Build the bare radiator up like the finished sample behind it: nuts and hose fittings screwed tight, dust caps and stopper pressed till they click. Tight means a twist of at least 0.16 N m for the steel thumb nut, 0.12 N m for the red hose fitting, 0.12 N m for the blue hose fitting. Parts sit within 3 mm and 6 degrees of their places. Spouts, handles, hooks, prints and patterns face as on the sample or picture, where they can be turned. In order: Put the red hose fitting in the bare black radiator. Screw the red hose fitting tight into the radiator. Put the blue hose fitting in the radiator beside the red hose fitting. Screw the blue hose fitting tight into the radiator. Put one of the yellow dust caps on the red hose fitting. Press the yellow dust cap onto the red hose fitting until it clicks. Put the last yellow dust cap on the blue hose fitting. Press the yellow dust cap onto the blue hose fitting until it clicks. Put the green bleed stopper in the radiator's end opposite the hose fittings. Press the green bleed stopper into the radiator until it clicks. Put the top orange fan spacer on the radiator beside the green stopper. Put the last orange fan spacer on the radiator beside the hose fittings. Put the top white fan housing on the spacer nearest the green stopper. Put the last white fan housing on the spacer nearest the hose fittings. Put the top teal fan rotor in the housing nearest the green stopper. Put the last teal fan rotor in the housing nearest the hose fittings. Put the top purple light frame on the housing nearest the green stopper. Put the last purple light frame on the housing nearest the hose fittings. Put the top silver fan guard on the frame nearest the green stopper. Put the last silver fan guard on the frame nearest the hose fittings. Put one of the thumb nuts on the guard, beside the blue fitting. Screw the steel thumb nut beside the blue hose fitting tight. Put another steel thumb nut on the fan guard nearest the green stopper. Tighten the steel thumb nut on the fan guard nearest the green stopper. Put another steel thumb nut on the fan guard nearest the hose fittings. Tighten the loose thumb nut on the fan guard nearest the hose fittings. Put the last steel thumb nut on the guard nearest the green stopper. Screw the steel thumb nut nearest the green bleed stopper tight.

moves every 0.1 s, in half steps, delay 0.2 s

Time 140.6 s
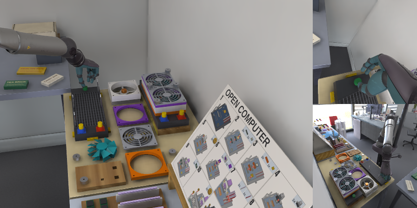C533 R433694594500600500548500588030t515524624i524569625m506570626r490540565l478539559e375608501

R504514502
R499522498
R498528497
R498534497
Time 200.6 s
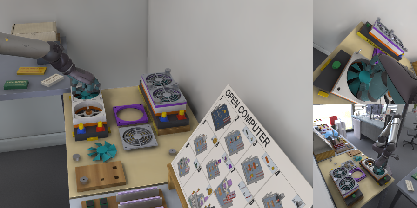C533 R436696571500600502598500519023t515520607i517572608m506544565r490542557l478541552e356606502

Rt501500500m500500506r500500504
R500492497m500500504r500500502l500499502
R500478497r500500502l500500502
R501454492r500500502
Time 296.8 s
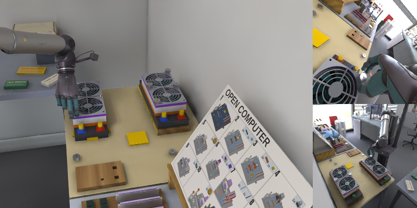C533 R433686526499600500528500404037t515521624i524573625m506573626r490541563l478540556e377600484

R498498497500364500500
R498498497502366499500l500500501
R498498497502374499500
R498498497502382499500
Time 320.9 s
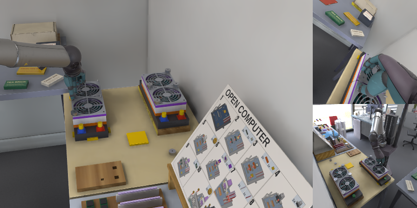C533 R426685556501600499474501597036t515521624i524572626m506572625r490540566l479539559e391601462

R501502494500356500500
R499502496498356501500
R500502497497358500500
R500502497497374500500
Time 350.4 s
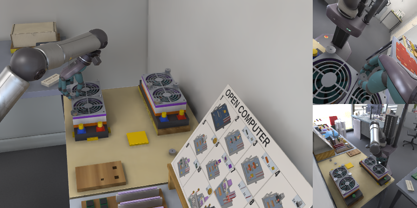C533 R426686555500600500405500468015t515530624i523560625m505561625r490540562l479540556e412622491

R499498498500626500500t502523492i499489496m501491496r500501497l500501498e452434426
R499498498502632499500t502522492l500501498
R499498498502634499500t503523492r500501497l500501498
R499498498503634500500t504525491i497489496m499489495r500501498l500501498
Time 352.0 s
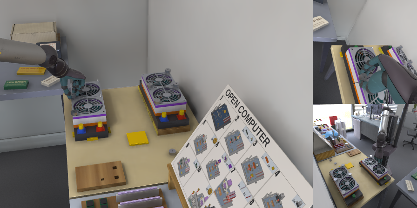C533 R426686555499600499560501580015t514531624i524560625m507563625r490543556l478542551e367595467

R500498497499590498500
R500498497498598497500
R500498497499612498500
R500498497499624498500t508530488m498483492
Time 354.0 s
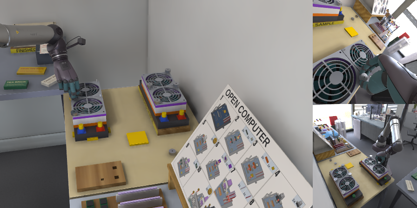C533 R426686555500600500551500414014t512532624i525559625m506562625r490543556l478542551e367608504

hold
R499498496501542502500
R498498497501578502500
R498498497500578500500t513530487i496485494m499483491
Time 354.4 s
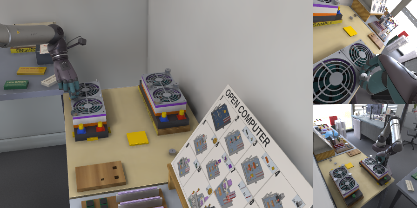C533 R426686555500600500549500413014t512532624i525559625m506562625r490543556l478542551e367609505

R498498497
hold
hold
hold
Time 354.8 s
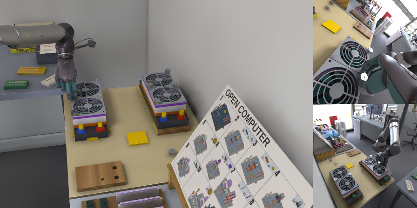C533 R426686555500600500515500401014t515532624i524559625m505562625r490543556l478542551e371613511

hold
R498496497t506516495i498492497m501492496
R496496495501496502500t500501500i500499500m500499500
R496496495501480502500t500498500i500502500m500502500
R496496495500458500500t500496500i500504500m499504500
R498496497500428500500t501491500i501512500m500511500r500499502l500499501
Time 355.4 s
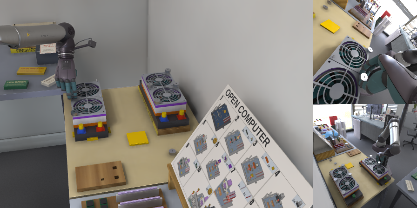C533 R426686555500600500514500401016t514530624i525560625m505563625r490543556l478542551e371614511

R498496497500402500500t501490499i500513499m501509500r500497503l500499503
R499498498500386500500t501494500i499509500m501505500r500498506l500499503
R499498498500380500500t500499500i498503500m501501500r500499504l501498505
R497498500500378500500i499499500r500500503l500500503
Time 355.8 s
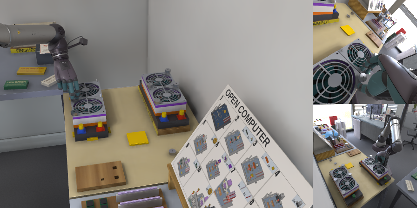C533 R426686555499600500552501415036t515521624i525572625m505572625r490540558l478541553e367609505

R497498500500378500500r500500502l500500503
R499498498502378499500i500499500r500500502l500500502
R498498497502378499500r500500502
R498498497502378499500r500500502l501500501
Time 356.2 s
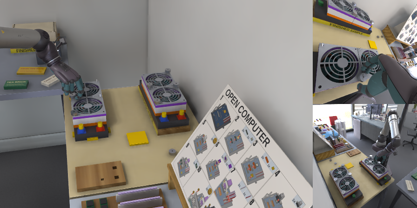C533 R426686555499600500594501467036t515521624i524572625m506573625r490540563l478540557e363601490

R498496497502384499500r500500502l501500501
R500496497503416498500
R500496497503454498500
Rl500499501
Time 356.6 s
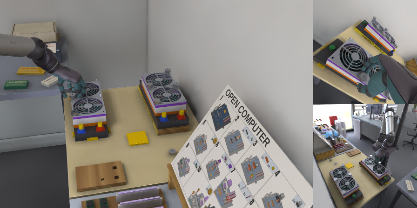C533 R425686555499600499594502533036t515521624i524572625m506573625r490540565l479540559e362596475

R499498498
hold
hold
Rt500512500i500488500m501489500
hold
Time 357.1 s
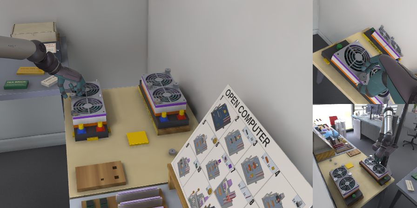C533 R425686555500600500589500545036t515521624i524572625m506573625r490540566l479539560e362595471

Rt500512500i500488500m500488500
Rt500503499i499499499m500499499
Rt501514495i498495498m499495497r500501498l500501498
Rt503525489i498490495m499490494r500500497l501500497
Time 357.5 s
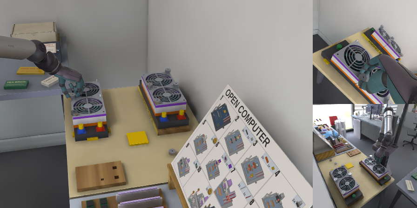C533 R426686555500600500589500545018t515530625i524562626m507563626r490540566l479539560e362595471

Rt503529488i498487495m499487494l501500497
Ri498487495r500500497l501501497
R500498497500520500500i498486495m500486494r500500497l501500497
R500498497500558500500l500500498
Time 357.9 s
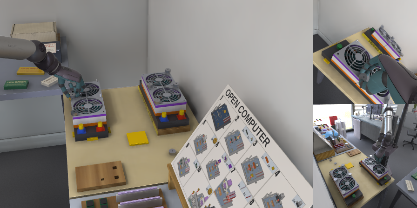C533 R425686555500600500589500545015t515532624i524561625m506563624r491540563l479539557e362595471

R502498499500594500500t503528488r500500497l500500498
R502498499499616498500
R500498497499606498500i496488496r499501497l500501498
R501498494499572498500t510528489l500501498
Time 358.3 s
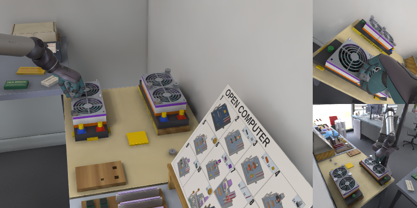C533 R425686555499600500599501514014t511532623i525560624m507563624r491540559l479539554e362596475

hold
Rt517527489i497491496m498484493r500501499l500501499
hold
Rt519527489i497490496r500502499l500501499
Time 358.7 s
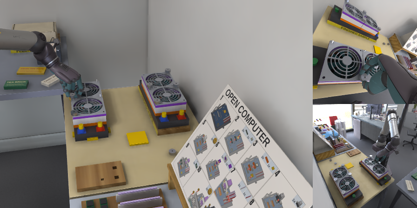C533 R426686556500600500597500476012t505534622i524558624m507564625r490541557l479541552e363599486

R499496496500502500500t515523492i497490497m499488495
R500498500t503509497i499495498m500498499r499500500
Rt495500499i500498499m501505501r500499501l500499501
Rt496498499i500500499m501507501
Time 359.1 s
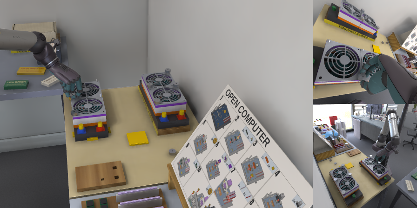C533 R425686554500600500597500474013t510533623i524562625m505559623r490543556l478542551e363599486

Rt497496500i500503500m501508501
Rt503489501i500510500m501511501r500500503l501499503
Rt507489501i499511500m500506500r500499504
Rt508493501i499507500m500503500
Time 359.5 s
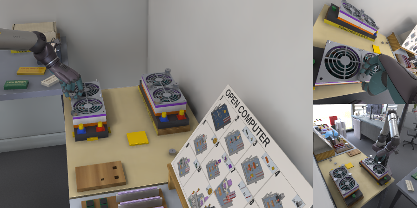C533 R426686555500600500596500474021t505529623i525564625m506567625r490541557l478541552e363599486

Rr500498504l501498503
Rt503501501l501498503
R499496498r500500502
R499486498r500500502l500500502
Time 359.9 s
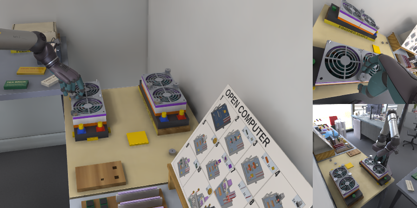C533 R426686555500600500596500474037t513521624i524572625m506572625r490540561l479539555e363599486

R500472497t501500500
R515460486500496500500r500500502
R535454470500492500500l500501501
R565466449500490500500r500501501
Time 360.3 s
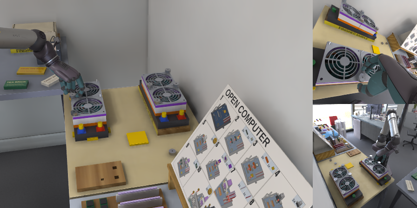C533 R426683555500600500597500474036t515522625i524572625m506572625r490539565l479538558e363599486

R588484434500488500500l500501501
R605502423500486500500
R611510418500486500500
R613514417502486499500
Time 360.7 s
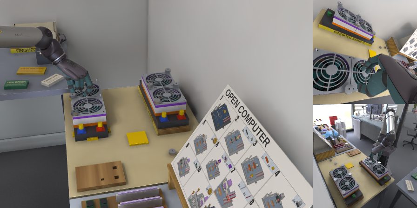C533 R436679548500600499598500479036t515521624i524572625m506572625r490540566l479539559e364597480

R613514417502486499500
R613514417502486499500
R613516417500486500500
R613516417500488500500
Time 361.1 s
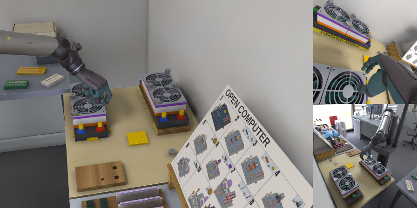C533 R453681536500600500599500487036t515521624i524572625m506572625r490540566l479539560e367597478

R611514415502488499500
R611514415500488497500
R611514415500486497500
R613514417500486497500
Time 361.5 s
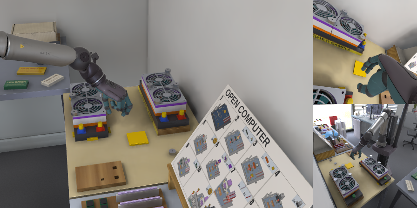C533 R474684522499600500600501495036t515521624i524572625m506572625r490540566l479539560e374598478

R611516418502486499500
R611516415500486500500
R611516415500486500500
R611514415502486499500
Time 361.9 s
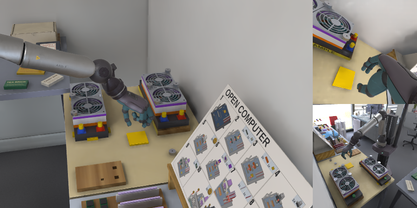C533 R492687509500600500600500503036t515521624i524572625m506572625r490540566l479539560e386601477

R611516418502486499500
R611516418500486497500
R610518419500486497500
R602524423500488497500
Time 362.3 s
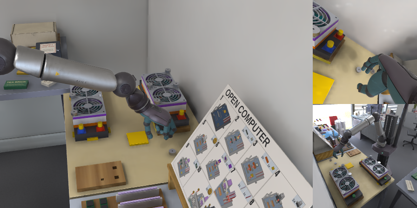C533 R511689495499600500599501511036t515521624i524572625m506572625r490540566l479539560e401607472

R593528430502488499500
R568534447500490500500
R543532467500492500500
R519524485
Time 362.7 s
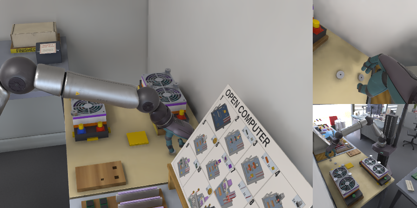C533 R528694483500600500598500518036t515521624i524572625m506572625r490540566l479539560e415617464

hold
hold
hold
hold
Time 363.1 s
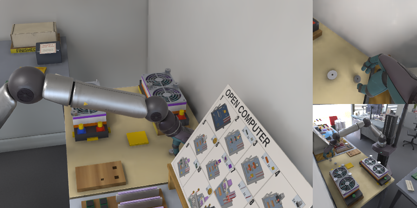C533 R532698480500600500598501521036t515521624i524572625m506572625r490540566l479539560e421622460

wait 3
R498498501
hold
hold
R497498500
hold
hold
R499506498t500503499i500501500
R499516498t501508499i500498500m500498500r500500499l500500499
R497532500502498499500t500503499i500500501m500499500r499500500l501500500
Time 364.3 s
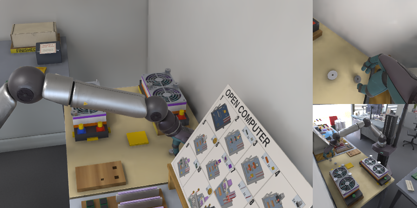C533 R532698481500600500598500521036t515521624i524572625m506572625r490540566l479539560e421622461

R497542500t500507499i500497500m500497499r500500499l500500499
R497542500t499496501i500500501m500500501r500500501l500500501
R497534500
Rm500501501
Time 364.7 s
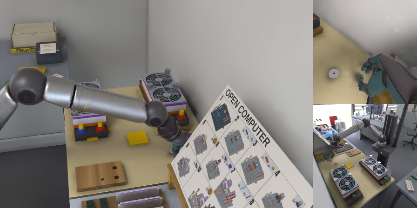C533 R532703481500600500598500522028t515528623i524571625m506570624r490540565l479539559e422623460

R499508498
hold
hold
hold
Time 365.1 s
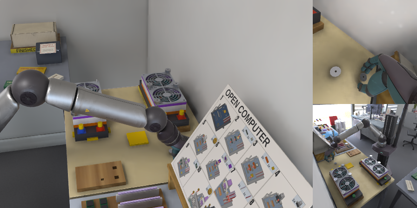C533 R532706481500600500598500522034t514523625i524572626m506571626r490540566l478539560e423624460

Rt501507500i500492500m500494500
Rt501513500i500486500m500487500
Ri500487499m500487500
Rt500505499i499496499m500498499r500500499l501500499
Rt501509497i499497498m500499498r500500497l501500498
